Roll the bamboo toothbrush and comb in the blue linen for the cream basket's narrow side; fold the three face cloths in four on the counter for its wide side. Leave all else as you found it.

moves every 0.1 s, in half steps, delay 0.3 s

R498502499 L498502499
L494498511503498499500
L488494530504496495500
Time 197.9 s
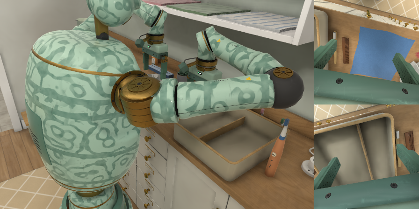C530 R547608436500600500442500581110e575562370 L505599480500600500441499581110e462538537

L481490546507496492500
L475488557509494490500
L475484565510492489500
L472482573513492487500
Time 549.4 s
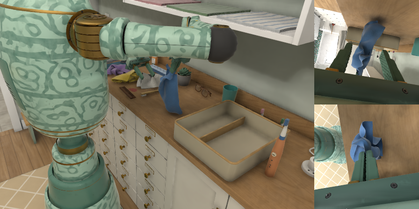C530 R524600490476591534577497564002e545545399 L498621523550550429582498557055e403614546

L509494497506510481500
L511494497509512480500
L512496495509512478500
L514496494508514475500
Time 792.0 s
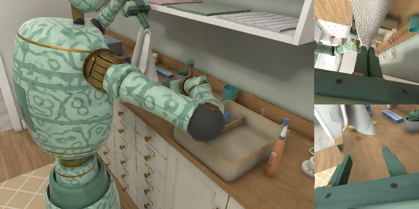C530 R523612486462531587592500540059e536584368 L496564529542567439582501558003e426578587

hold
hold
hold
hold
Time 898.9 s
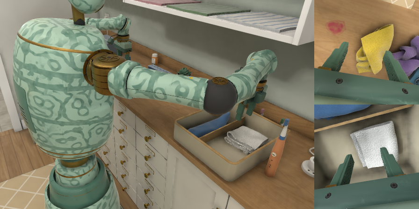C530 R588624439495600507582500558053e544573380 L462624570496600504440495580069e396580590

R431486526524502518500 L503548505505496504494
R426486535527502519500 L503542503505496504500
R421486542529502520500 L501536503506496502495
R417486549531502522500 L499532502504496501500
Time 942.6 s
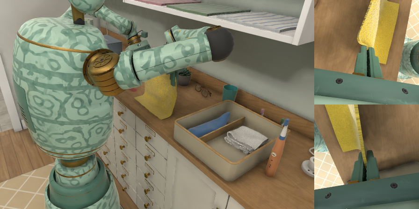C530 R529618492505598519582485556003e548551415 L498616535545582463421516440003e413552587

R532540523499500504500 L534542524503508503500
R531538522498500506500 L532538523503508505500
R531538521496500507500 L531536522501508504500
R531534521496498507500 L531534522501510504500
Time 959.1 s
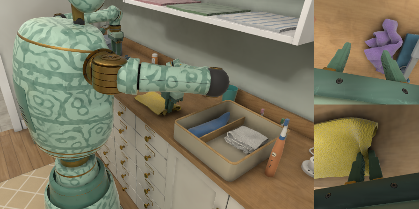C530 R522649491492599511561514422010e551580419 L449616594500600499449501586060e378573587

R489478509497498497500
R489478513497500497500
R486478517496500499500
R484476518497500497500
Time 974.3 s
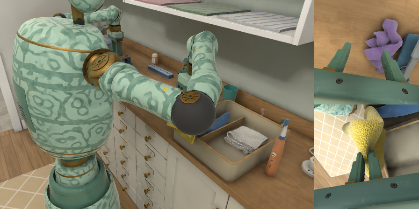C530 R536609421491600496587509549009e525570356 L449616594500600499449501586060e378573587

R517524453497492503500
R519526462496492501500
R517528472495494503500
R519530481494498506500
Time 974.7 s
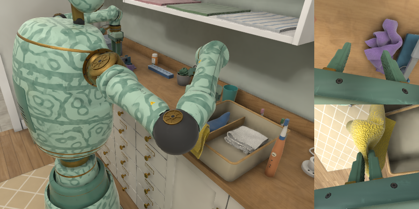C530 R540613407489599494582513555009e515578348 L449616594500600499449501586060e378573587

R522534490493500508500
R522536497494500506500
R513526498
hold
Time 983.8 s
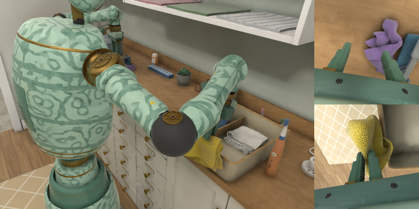C530 R548619398483598488579521557009e515578348 L449616594500600499449501586060e378573587

R499506477e485490489
R500506487
R499504496
hold
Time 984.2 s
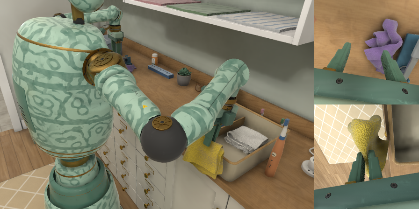C530 R547620391483598488579521557009e509579344 L449616594500600499449501586060e378573587

hold
hold
hold
hold
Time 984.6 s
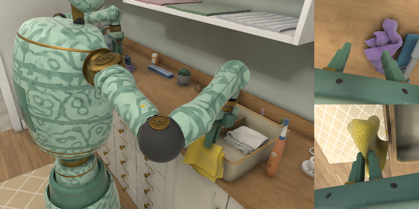C530 R547620391483598488580521557009e509579344 L449616594500600499449501586060e378573587

R501504503
hold
hold
R498502499501500498500
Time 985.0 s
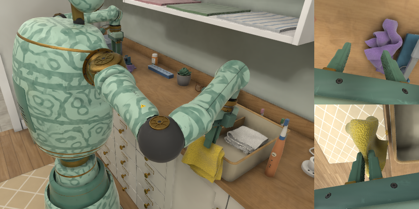C530 R547620391483598488579521557009e509579344 L449616594500600499449501586060e378573587

hold
hold
hold
hold
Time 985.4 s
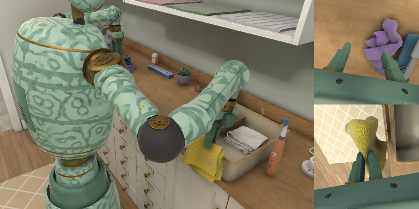C530 R547620391484598488580520557009e509579344 L449616594500600499449501586060e378573587

hold
hold
hold
hold
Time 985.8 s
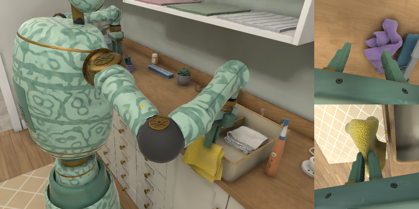C530 R547620391484598488580520557009e509579344 L449616594500600499449501586060e378573587

hold
hold
hold
hold
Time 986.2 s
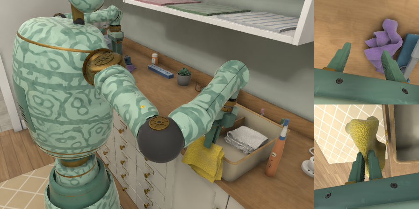C530 R547620391484598488580520557009e509579344 L449616594500600499449501586060e378573587

hold
hold
hold
hold
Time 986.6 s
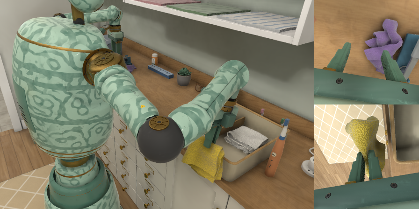C530 R547620391484598488580520557009e509579344 L449616594500600499449501586060e378573587

hold
hold
hold
hold
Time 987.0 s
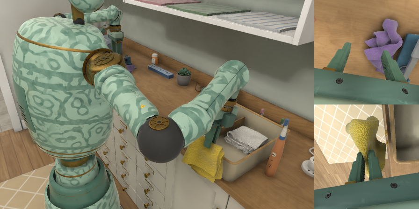C530 R547620391484598488580520557009e509579344 L449616594500600499449501586060e378573587

hold
hold
hold
hold
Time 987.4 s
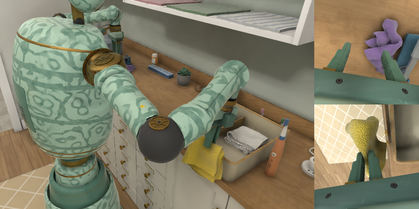C530 R547620391484598488580520557009e509579344 L449616594500600499449501586060e378573587

hold
R503502497500504500500
R507502492500508500500
R507504492500510500500
R508504494500512500500e503492499
R507502498500512500500e504490499
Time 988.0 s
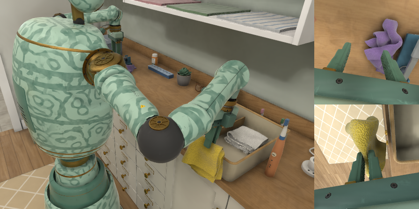C530 R548620390483598488581520555009e508579344 L449616594500600499449501586060e378573587

R506502500500514500500
R506504502500516500500
R507504504500514500500
R506504508500512500500
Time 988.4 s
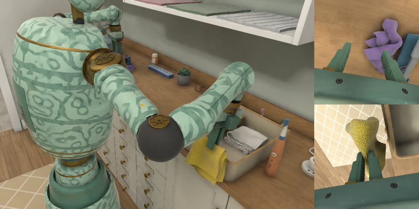C530 R549620389482598490585521548009e509578344 L449616594500600499449501586060e378573587

R503504516500510500500
R501504523500506500500
R500506532500504500500
R500506534500502500500
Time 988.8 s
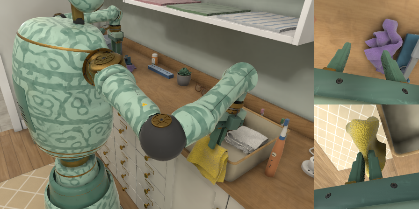C530 R551620391481598491589521540009e511578345 L449616594500600499449501586060e378573587

R500504534499498502500
R500504534499496502500
R501506536499496502500
R499506535499494502500
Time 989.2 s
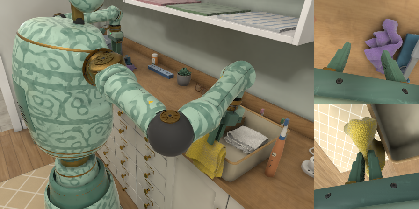C530 R551621397481598491590521538009e514577347 L449616594500600499449501586060e378573587

R500506538499492502500
R503508535499492502500
R509510532499492502500
R515510524499492502500
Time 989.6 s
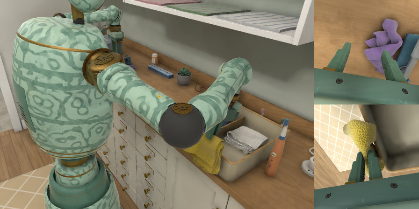C530 R551622405480597489588523542009e522574352 L449616594500600499449501586060e378573587

R519512519499490502500
R522514518499490502500
R522516516500490500500
R520516515500492500500
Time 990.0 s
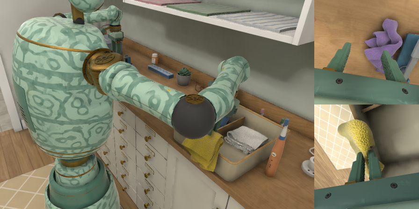C530 R554623411479597487585525547009e528572358 L449616594500600499449501586060e378573587

R519516512500494500500
R518516510500496500500
R516516509501496498500
R515516507
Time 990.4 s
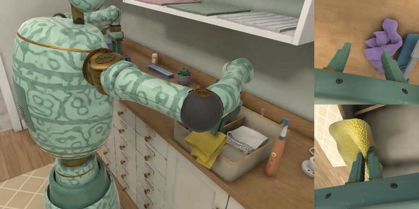C530 R558626414479597486581526552009e531571361 L449616594500600499449501586060e378573587

R513514504500498500500
R513514504502498501500
R511514504500496500500
R511514504
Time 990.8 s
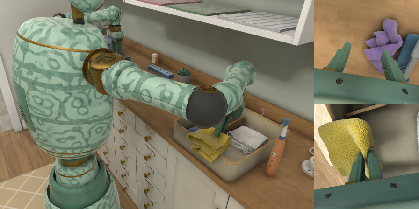C530 R561629416479597485580526554009e534571364 L449616594500600499449501586060e378573587

R510512503500498500500
R506508502
hold
hold
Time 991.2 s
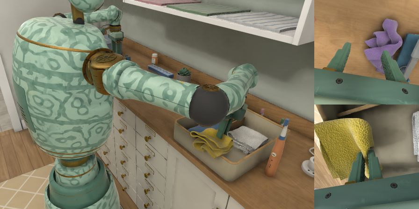C530 R564632417479597484579526555009e535572366 L449616594500600499449501586060e378573587

hold
R500502500500498500500
hold
hold
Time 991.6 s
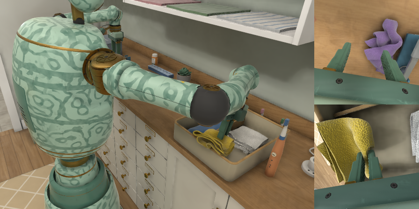C530 R565633418479597485579526556009e536572367 L449616594500600499449501586060e378573587

R504504499
R511506499
R513506500
R515508501
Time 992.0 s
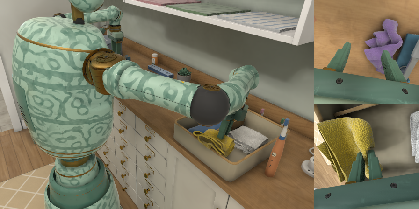C530 R565633418479597485579526556009e536572367 L449616594500600499449501586060e378573587

R515510501
R516510501
R520512504
R522514505
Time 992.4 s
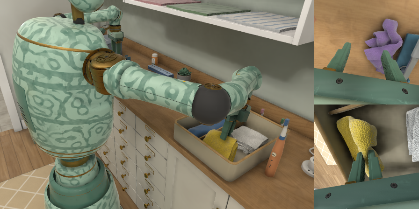C530 R568634418479597485579526556009e537572369 L449616594500600499449501586060e378573587

R519516506
R518518508
R520520509
R520522509
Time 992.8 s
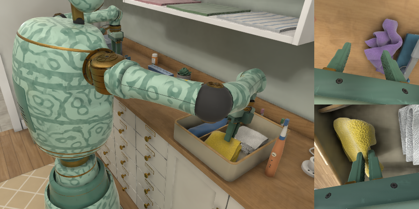C530 R573636418479597484579526556009e539572372 L449616594500600499449501586060e378573587

R517522507
R514520509
R510520507
R510518507
